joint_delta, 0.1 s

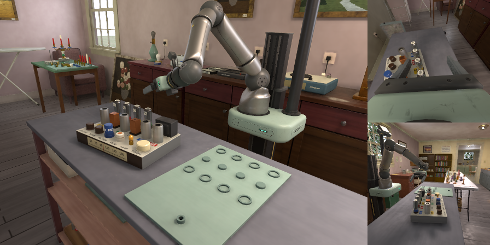R joints 38 39 53 108 -85 99 -40, 515 -189 218, -6 -90 -44, -100 7 0, 94. Torso joints 476. Base. Camera 1120 555 460, -67 -65 -37, -70 71 2

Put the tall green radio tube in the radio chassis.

R519457522524528499489516 B500500500
